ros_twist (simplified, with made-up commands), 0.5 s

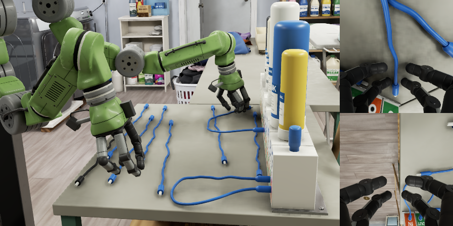R 478 -406 98, 30 0 -95, 0 100 0, 26, tips 18 -21 130, 18 21 130, -18 16 147, -18 -16 147. L 677 303 11, 21 19 -96, -67 74 0, 26, tips 18 21 131, 18 -21 130, -18 -16 147, -18 16 147. Base. Camera 709 -1188 463, -17 94 -29, 98 17 -4

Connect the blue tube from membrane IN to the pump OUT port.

right_twist: {linear: {x: 0.000, y: 0.000, z: 0.000}, angular: {x: 0.00, y: 0.00, z: 0.00}}
right_gripper: {position: 0.026}
right_thumb: {thumb_x: 0.000, thumb_y: 0.000, thumb_z: 0.000}
right_index: {index_x: 0.000, index_y: 0.000, index_z: 0.000}
right_middle: {middle_x: 0.000, middle_y: 0.000, middle_z: 0.000}
right_ring: {ring_x: 0.000, ring_y: 0.000, ring_z: 0.000}
left_twist: {linear: {x: 0.000, y: 0.001, z: -0.001}, angular: {x: 0.00, y: 0.00, z: 0.00}}
left_gripper: {position: 0.027}
left_thumb: {thumb_x: 0.000, thumb_y: 0.000, thumb_z: 0.000}
left_index: {index_x: 0.000, index_y: 0.000, index_z: 0.000}
left_middle: {middle_x: 0.000, middle_y: 0.045, middle_z: -0.022}
left_ring: {ring_x: 0.000, ring_y: -0.044, ring_z: -0.021}
cmd_vel: {linear: {x: 0.000, y: 0.000}, angular: {z: 0.000}}
